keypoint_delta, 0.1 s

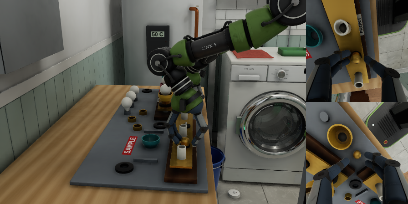R 134 406 1125, 0 100 0, 70 0 -71, 36, tips 0 -27 145, 12 26 147, -12 26 146. L 89 394 801, 0 100 0, 91 0 -42, 32, tips 0 25 145, 12 -24 146, -12 -25 146. Base. Camera 470, 0 33 94, 100 1 0

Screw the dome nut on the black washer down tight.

R500500500497500503503500497t500500500i500500500m500500500 L500500500489500505510500495t500491500i500510500m500509500 B500500500
